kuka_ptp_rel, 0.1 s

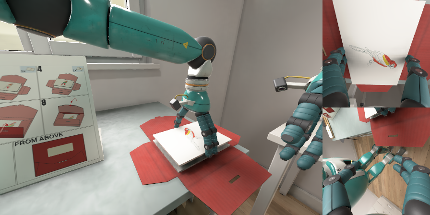R joints 41 80 -21 119 -61 78 -75, 341 -210 850, -30 62 -73, 31 -66 -68, 80, tips 0 -49 146, 12 48 147, -12 48 147. L joints 108 18 -84 69 -93 78 104, 501 -94 763, 0 0 -100, 87 48 0, 126, tips 0 77 144, 12 -76 145, -12 -76 146. Torso joints 401. Base. Head 0 20. Camera 191 0 969, 94 0 -34, 0 -100 0

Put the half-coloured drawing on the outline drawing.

R: GRIP(80.6)
L: PTP_REL {A1 -0.09, A2 -0.05, A3 -0.06, A4 -0.08, A5 -0.06, A6 -0.09, A7 -0.03}
L: GRIP(121.3)
